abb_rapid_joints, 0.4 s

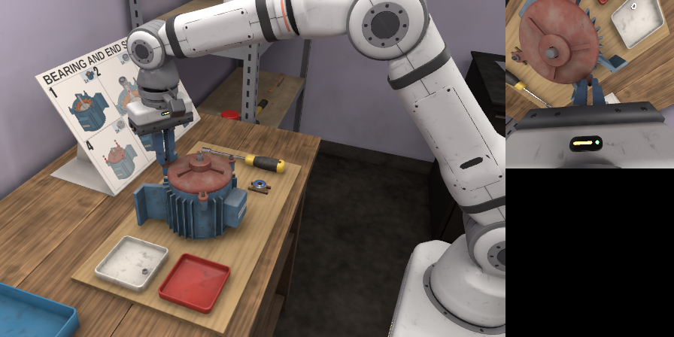R joints -9 35 75 0 70 -144, 670 99 154, -1 0 -100, 44 90 -1, 9. Torso joints 395. Camera 227 622 602, 35 -74 -57, -89 -46 5
MoveAbsJ [-9.2,35.1,75.2,0.1,70.4,-144.5], vmax, fine, tool0;
g_MoveTo 9.1;
Set_torso [395.0];

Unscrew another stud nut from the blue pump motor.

MoveAbsJ [-9.1,35.2,75.3,0.2,70.2,-170.9], vmax, fine, tool0;
g_MoveTo 24.1;
